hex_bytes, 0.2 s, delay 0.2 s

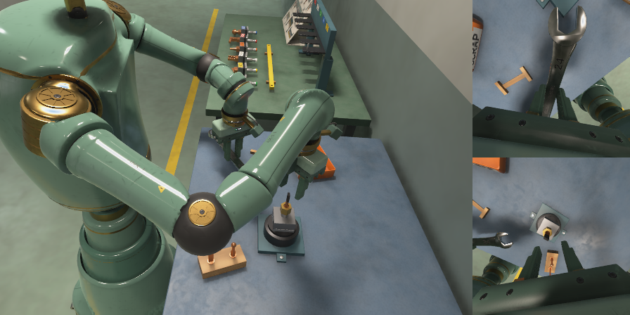R 152 538 524, 0 100 1, 65 1 -76, 40. L 20 621 729, 0 100 0, -87 0 -49, 23. Base. Camera 740, 3 65 76, 100 -5 0

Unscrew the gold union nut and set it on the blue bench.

806801807800800800A3461D7017F87E4801A08FEE800800800
